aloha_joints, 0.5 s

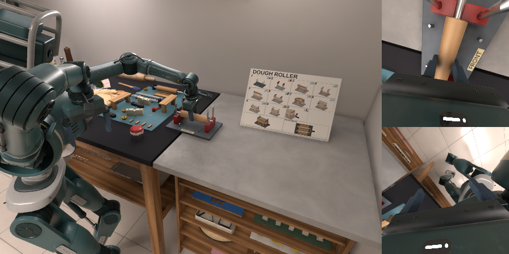R joints 152 40 -104 140 -38 76 -36, 199 -120 1133, 0 -1 -100, -84 -54 0, 110. L joints 100 22 -114 59 -84 78 -6, 624 223 963, 12 18 -98, -65 -73 -21, 35. Torso joints 405. Base. Camera 365 -841 1573, 19 83 -52, 97 -22 0
[1.744, 0.387, -1.988, 1.025, -1.463, 1.362, -0.104, 0.32, 2.652, 0.697, -1.821, 2.445, -0.659, 1.332, -0.620, 1.00, 0.405, 0.000, 0.000, 0.000]

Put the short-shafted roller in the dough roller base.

[1.741, 0.383, -1.989, 1.017, -1.460, 1.371, -0.110, 0.46, 2.652, 0.697, -1.821, 2.445, -0.659, 1.332, -0.620, 1.00, 0.405, 0.000, 0.000, 0.000]
